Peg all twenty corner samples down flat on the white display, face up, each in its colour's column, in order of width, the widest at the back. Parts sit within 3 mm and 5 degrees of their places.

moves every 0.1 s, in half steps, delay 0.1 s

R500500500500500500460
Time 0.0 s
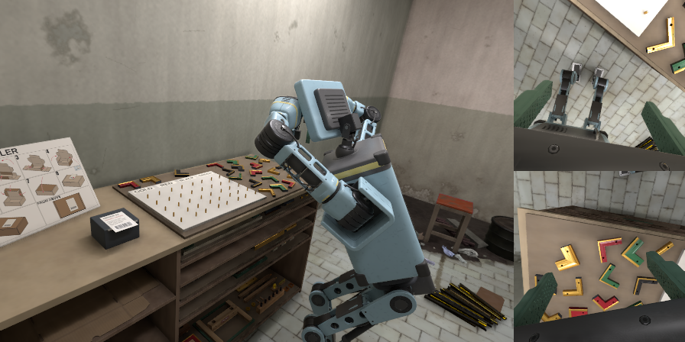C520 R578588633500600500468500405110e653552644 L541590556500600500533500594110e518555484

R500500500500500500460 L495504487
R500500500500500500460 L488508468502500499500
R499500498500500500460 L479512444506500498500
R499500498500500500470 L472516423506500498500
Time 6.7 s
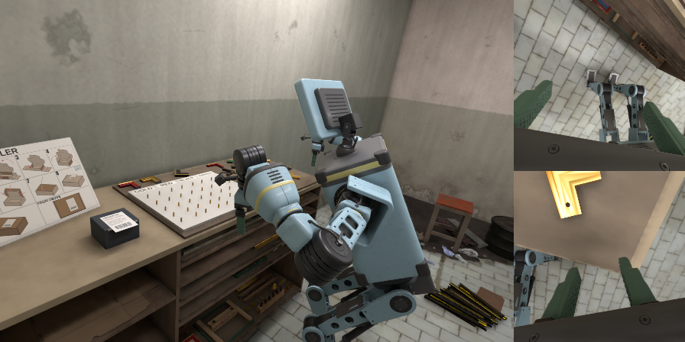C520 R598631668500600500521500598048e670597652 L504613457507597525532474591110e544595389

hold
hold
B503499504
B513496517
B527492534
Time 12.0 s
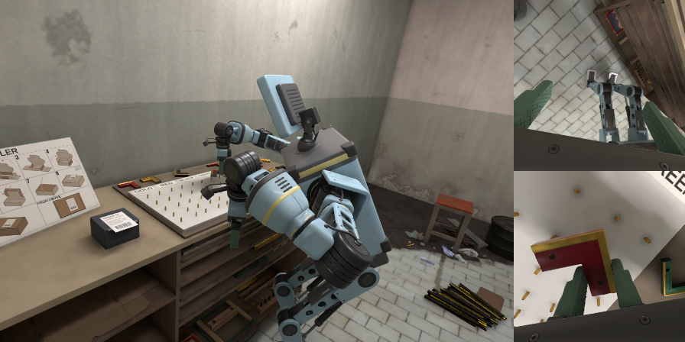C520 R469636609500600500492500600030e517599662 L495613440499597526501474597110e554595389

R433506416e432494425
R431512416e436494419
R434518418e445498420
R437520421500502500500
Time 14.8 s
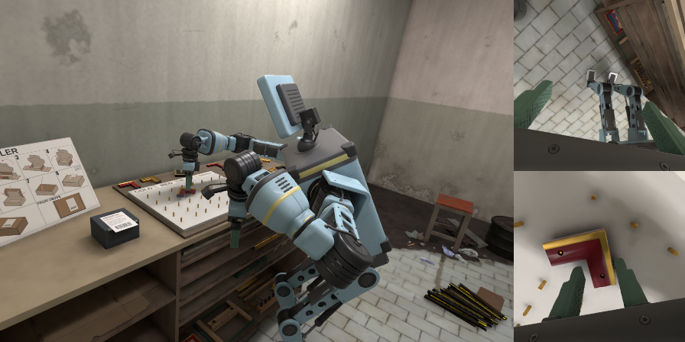C520 R436643570500600500494500600037e491600624 L496613440499597526501474597110e554595389

R491530499
R501536502504500499500
R501534502504500501500
R501532502
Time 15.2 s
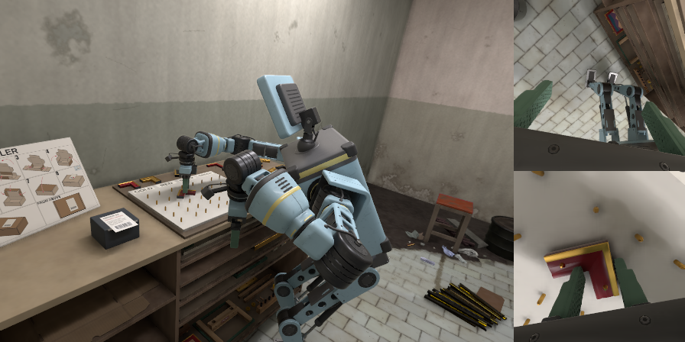C520 R434647570499600501494499600037e490601621 L496613440499597526501474597110e554595389

hold
hold
R501500504
R503472509505504496500
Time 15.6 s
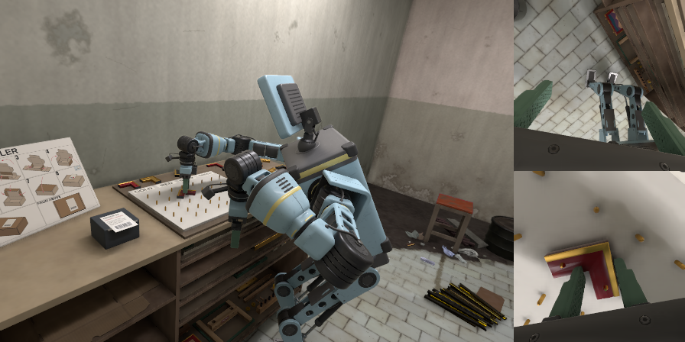C520 R434647570499600501494499600037e490602622 L496613440499597526501474597110e554595389

R514450538504512499500
R527444569501522502515
R535462591501530502500
R538480599500532500500
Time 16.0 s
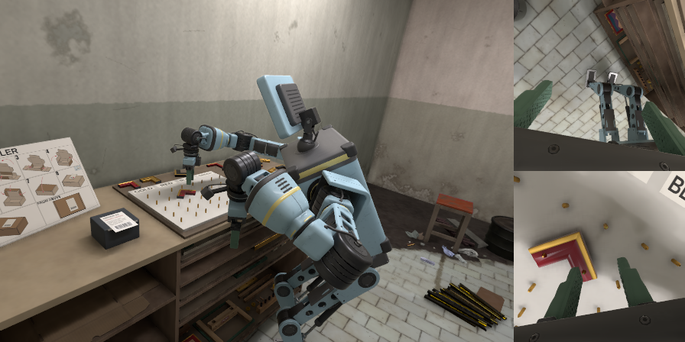C520 R438638580499600502506498600051e492598628 L495613440499597526501474597110e554595389

R538494599500532500500
R539498601500534500500
R539500601500534500500
R538500599499534498500
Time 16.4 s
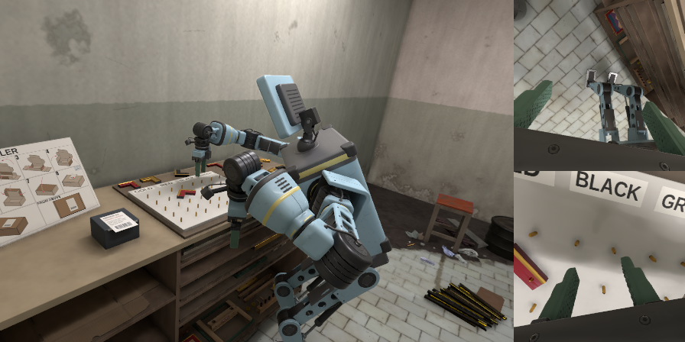C520 R446636602499600502531498595052e503598647 L495613440499597526501474597110e554595389

R539500601499534498500e562498565
R538500599500532500500e564496560
R539500601500534500500e570500558
R539502601498534501500e567502550
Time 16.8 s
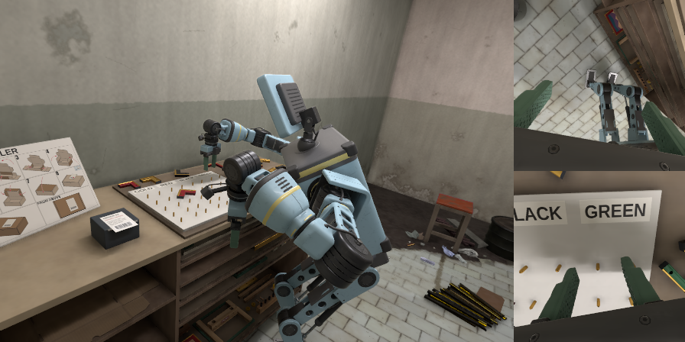C520 R455636623500600502553499585052e516599661 L495613440499597526501474597110e555595389

R537500601500534500500
R538500599500532500500
R538500599500532500500
R539500601500534500500
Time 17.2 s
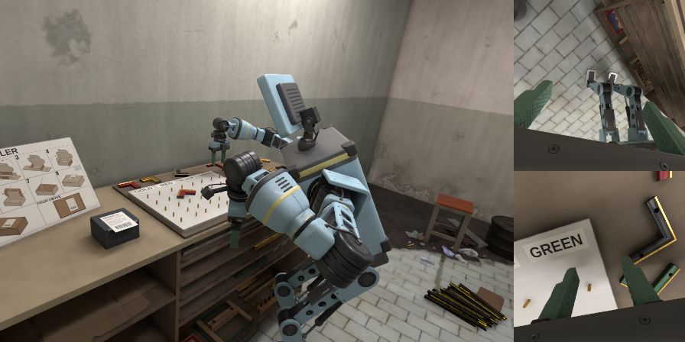C520 R463636645500600501573499568052e531599671 L495613440499597526501474597110e555594389

R539500601500534500500
R536500600500532500500
R536502600500532500500
R539506601500534500500
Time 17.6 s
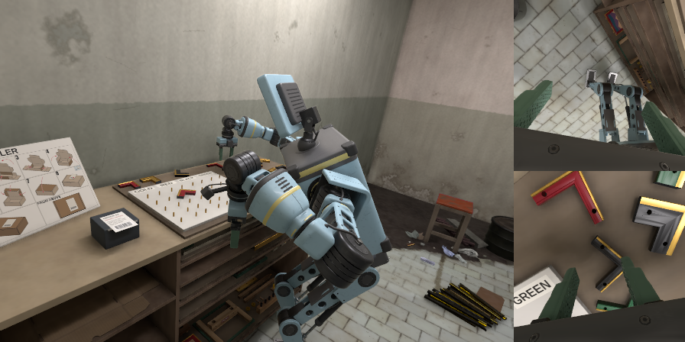C520 R471636667500600501588500548052e545599677 L495613440499597526501474597110e555594389

R539514601500534500500
R537518597500532500500
R537520595500532500500
R534516588500530500500
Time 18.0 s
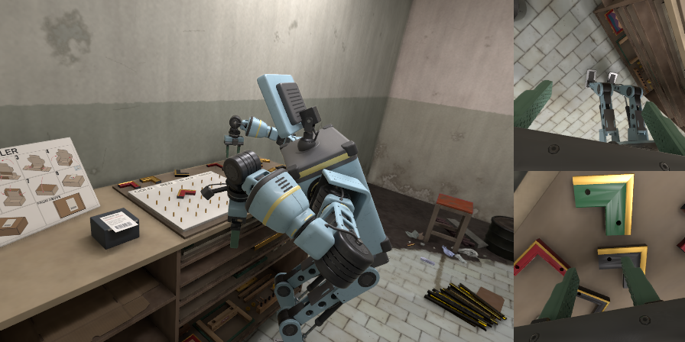C520 R480639689500600500597500525052e554599679 L495613440499597526501474597110e555594389

R525510570500522500500
R518504549500516500500
R509502524
hold
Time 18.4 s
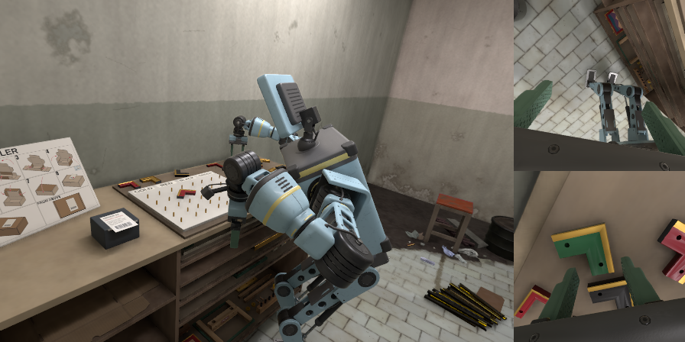C520 R485641702500600500600500509052e558599680 L495613440499597526501474597110e555594389

R500500500502500499500
hold
R499502496
R498514490
